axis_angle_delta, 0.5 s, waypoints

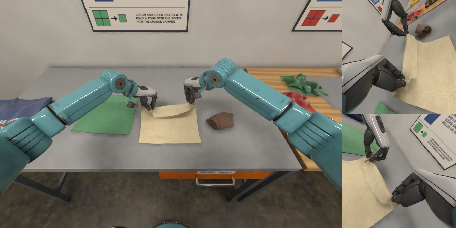R 605 -81 957, 3 2 -100, 85 52 4, 0, tips 15 36 125, 21 48 125, 5 50 126. L 598 96 915, 2 -2 -100, -67 74 -3, 2, tips 16 -40 124, 21 -55 127, 4 -59 123. Base. Head 0 49. Camera 134 0 1398, 66 0 -75, 0 -100 0

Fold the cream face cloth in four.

right position: -2.6 0.0 -2.0; rotation: -0.50 0.81 -0.31 0.9; thumb: 0.5 4.0 -2.1; index: -0.3 -2.6 -1.5; middle: 0.0 -1.4 -0.9
left position: -0.9 -0.1 -1.6; rotation: 0.71 0.70 0.01 0.7; gripper: 0.0; thumb: 0.4 -3.7 -2.2; index: -0.3 3.0 -1.6; middle: 0.0 0.6 -0.3
base: 0.0 0.0 0.0
